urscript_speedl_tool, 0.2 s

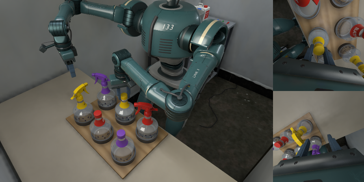R -319 497 726, 0 100 0, -51 0 86, 59. L -67 586 642, -1 100 1, -97 -1 -26, 32. Base. Camera 748, -1 65 76, 100 1 0

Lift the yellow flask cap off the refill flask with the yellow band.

speedl(in_tool([0.000, 0.000, 0.000, 0.00, 0.00, 0.00]), a=5) # right
rq_move(117) # right
speedl(in_tool([-0.002, 0.000, -0.041, 0.03, 0.02, -0.57]), a=5) # left
rq_move(255) # left
set_base([0.000, 0.000, 0.00])
